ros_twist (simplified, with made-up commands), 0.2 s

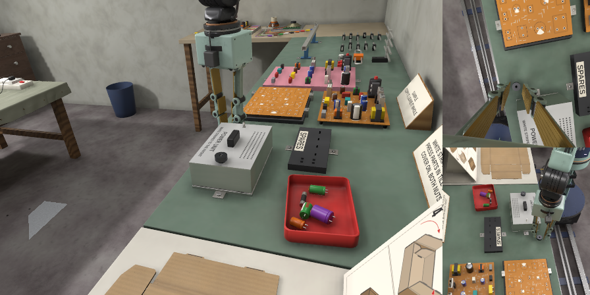R 770 -390 49, 0 0 -100, -34 -94 0, 38. Camera -7 -659 417, 82 32 -48, 32 -94 -9

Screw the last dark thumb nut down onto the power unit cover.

twist: {linear: {x: 0.000, y: 0.000, z: -0.018}, angular: {x: 0.00, y: 0.00, z: 0.00}}
gripper: {position: 0.038}
